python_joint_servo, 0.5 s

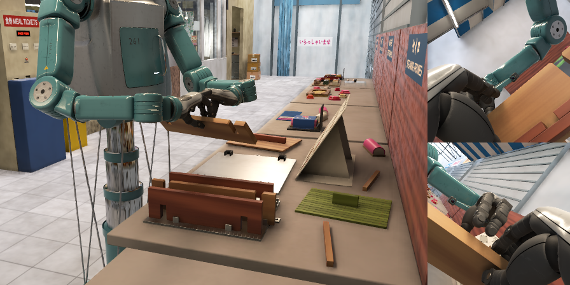R joints 14 27 -14 87 108 -68 -80, 422 -124 228, 11 69 -72, 19 69 70, 10, tips 15 35 124, 22 59 125, 5 61 125. L joints 27 3 -29 73 95 -74 -84, 384 -79 224, -12 -69 -71, 12 70 -70, 96, tips 15 10 124, 21 -102 125, 4 -104 126. Torso joints 468. Base. Camera 1004 -1105 456, -47 85 -25, 87 49 0
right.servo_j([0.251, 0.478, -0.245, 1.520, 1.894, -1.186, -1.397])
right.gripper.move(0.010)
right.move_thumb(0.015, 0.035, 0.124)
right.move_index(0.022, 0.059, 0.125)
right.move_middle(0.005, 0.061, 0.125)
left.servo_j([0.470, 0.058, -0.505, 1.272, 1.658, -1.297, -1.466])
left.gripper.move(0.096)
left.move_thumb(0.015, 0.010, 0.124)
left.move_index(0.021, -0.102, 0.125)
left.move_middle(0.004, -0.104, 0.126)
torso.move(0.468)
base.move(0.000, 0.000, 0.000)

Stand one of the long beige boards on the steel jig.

right.servo_j([0.251, 0.479, -0.244, 1.520, 1.895, -1.187, -1.396])
right.gripper.move(0.000)
right.move_thumb(0.019, 0.054, 0.117)
right.move_index(0.021, 0.046, 0.120)
right.move_middle(0.005, 0.054, 0.122)
left.servo_j([0.546, 0.252, -0.563, 1.482, 1.818, -1.263, -1.288])
left.move_thumb(0.015, 0.011, 0.124)
left.move_index(0.021, -0.103, 0.126)
